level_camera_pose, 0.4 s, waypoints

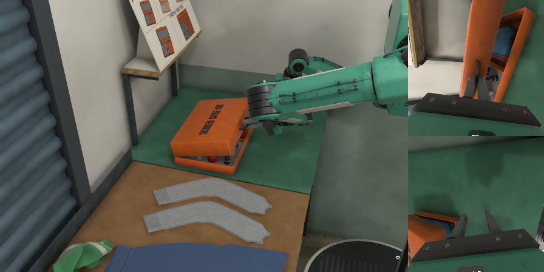R 287 889 1573, -21 95 23, 97 23 -9, 43. L 134 875 1387, -88 38 30, 36 93 -12, 8. Base. Camera 999, -2 55 83, 100 3 0
R572722643479595523597523491043 L534719597412538530536593488008 B500500500

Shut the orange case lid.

L534721597412538530536593488005
